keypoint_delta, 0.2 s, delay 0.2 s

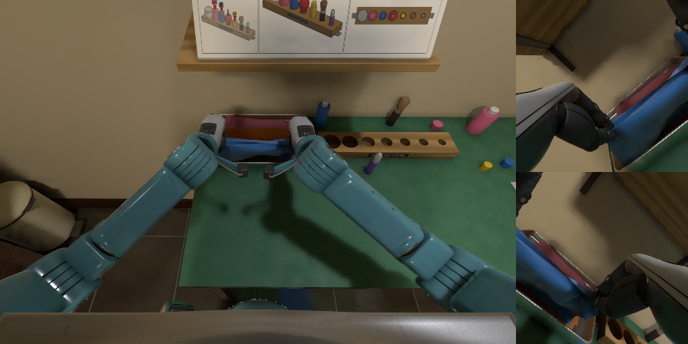R 91 481 396, 0 93 36, 1 -36 93, 0, tips 15 42 123, 22 46 124, 8 51 125. L -95 481 402, 1 93 36, -1 36 -93, 0, tips 15 -35 124, 21 -48 125, 8 -48 124. Base. Head 0 57. Camera 1361, 0 84 54, 100 0 0

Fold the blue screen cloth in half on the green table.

R500515461500499503500499503t505532483i496478488m497489494 L499515461500498504500497503t504464483i497523487m498509495 B500500500 E501500
